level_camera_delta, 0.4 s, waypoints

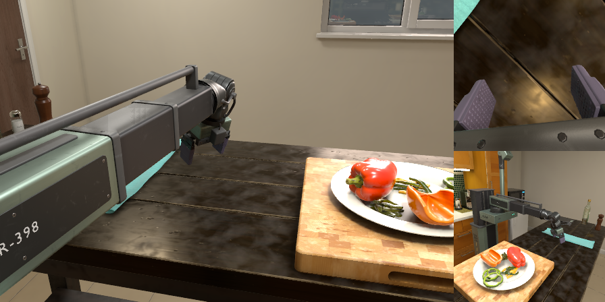R -64 380 931, -22 94 26, 75 0 66, 94. Base. Camera 453, 0 38 93, 100 1 0

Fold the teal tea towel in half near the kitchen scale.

done
